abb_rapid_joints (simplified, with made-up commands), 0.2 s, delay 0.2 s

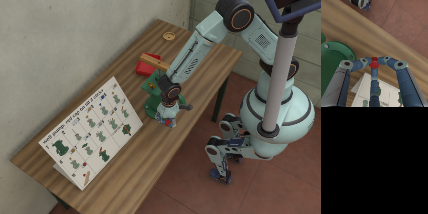R joints -50 29 108 -13 38 -30, 277 367 827, 0 -1 -100, -1 100 -1, 19, tips 0 -17 146, 14 8 146, -17 9 146. Torso joints 210. Base. Camera -79 982 1897, 32 -50 -80, -84 -54 0
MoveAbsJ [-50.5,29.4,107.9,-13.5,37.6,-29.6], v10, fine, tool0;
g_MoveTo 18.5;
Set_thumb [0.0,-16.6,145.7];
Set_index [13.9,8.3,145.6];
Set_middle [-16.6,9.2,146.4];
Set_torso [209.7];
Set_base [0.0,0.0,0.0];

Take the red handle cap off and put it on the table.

MoveAbsJ [-49.7,38.3,107.8,-17.0,28.6,-26.1], v200, fine, tool0;
g_MoveTo 3.9;
Set_thumb [0.0,7.1,131.8];
Set_index [-15.8,-6.8,123.8];
Set_middle [15.4,-9.7,121.5];
